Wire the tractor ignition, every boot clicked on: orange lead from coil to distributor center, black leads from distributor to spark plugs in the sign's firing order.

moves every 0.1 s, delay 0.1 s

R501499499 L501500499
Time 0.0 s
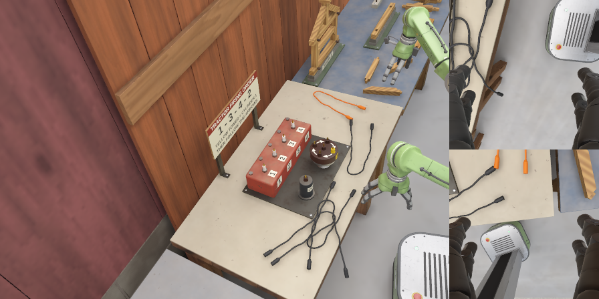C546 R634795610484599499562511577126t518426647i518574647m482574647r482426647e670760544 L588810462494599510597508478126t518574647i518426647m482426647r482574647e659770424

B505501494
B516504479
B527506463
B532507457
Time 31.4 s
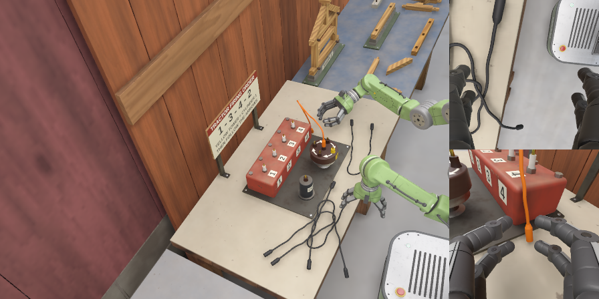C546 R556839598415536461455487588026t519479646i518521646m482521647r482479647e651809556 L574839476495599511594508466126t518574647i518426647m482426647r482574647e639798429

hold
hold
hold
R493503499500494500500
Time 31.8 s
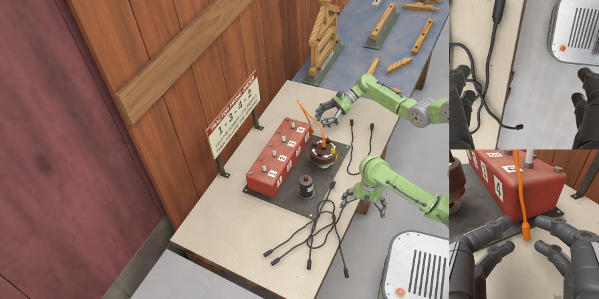C546 R555840598416537462454488588026t519479646i518521646m482521647r482479647e649808558 L574839476495599511594508466126t518574647i518426647m482426647r482574647e639798429

R485507499500487500500
R481508499499484500500
R482508497499484500500
R484506492500490500500
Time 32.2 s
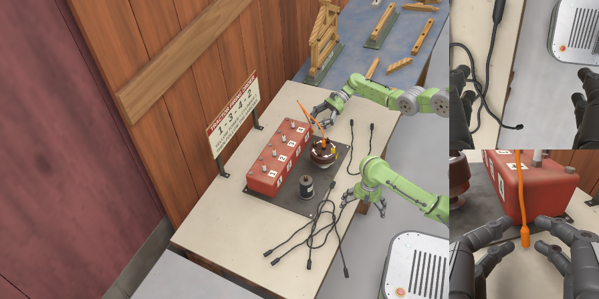C546 R548844598424536446439488578026t519479646i518521646m482521647r482479647e640800569 L574839476495599511594508466126t518574647i518426647m482426647r482574647e639798429

R486504488
R491503489
R495501494
R498500497
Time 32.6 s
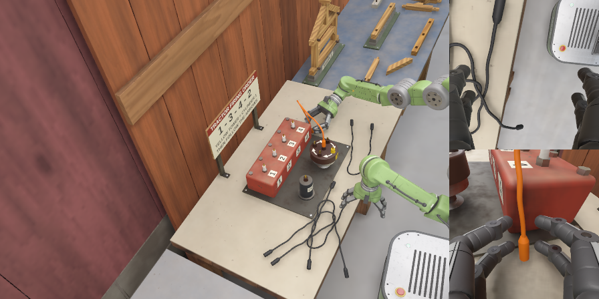C546 R543846594428536441434488574026t519479646i518521646m482521647r482479647e632793574 L574839476495599511594508466126t518574647i518426647m482426647r482574647e639798429

hold
hold
Rt500502500i500498500m500497500r500503500
Rt500504500i500496500m500495500r500505500
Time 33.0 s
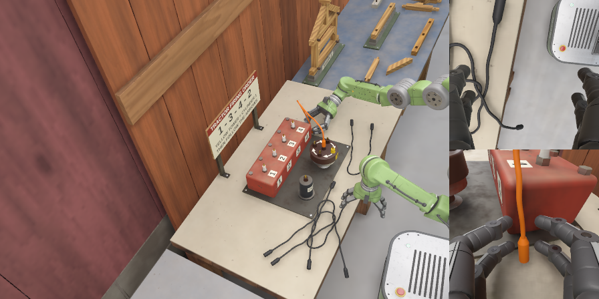C546 R542846594428536442434488574026t519479646i518521646m482521647r482479647e632793574 L574839476495599510594508466126t518574647i518426647m482426647r482574647e639798429

Rt500504500m500495500
Rt500499500i500496500m500495500r500505500
Rt500499500i500496500m500495500r500505500
Ri500496500m500495500r500505500
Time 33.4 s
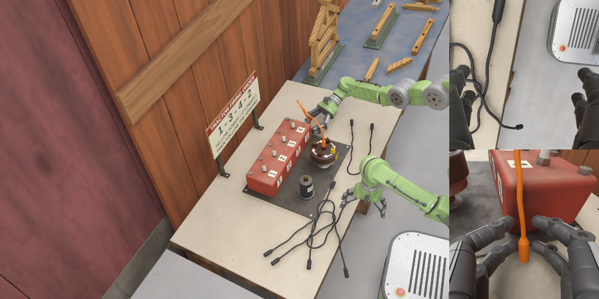C546 R543846594427536442434488574020t519481647i518517646m482516647r482484647e632793574 L574839476495599511594508466126t518574647i518426647m482426647r482574647e639798429

Ri500496500m500495500r500505500
Ri500496500m500500499r500500499
Ri500496500m500500499r500500499
Ri500496500
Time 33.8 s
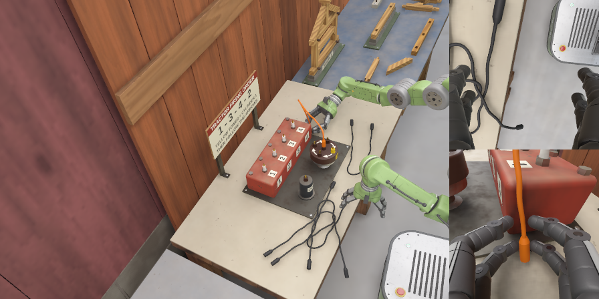C546 R543846594427536442434488574016t519480647i518512646m482514647r482486647e632793574 L574839476495599511594508466126t518574647i518426647m482426647r482574647e639798429

Ri500496500
Ri500496500
Ri500495500
Ri500495500
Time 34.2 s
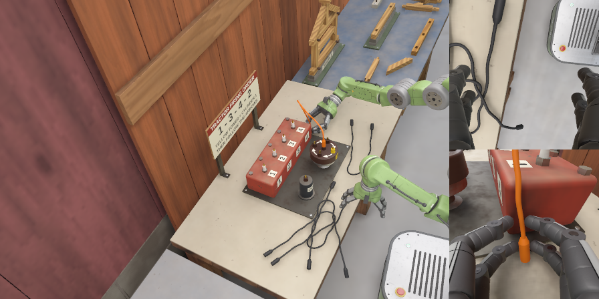C546 R543846594427536442434488574012t519480647i518508647m482515647r482485647e632793574 L574839476495599511594508466126t518574647i518426647m482426647r482574647e639798429

Ri500495500
Ri500495500
Rt500503499i500496498m500496499r500504499
Rt500512496i500484491m500483493r500517493
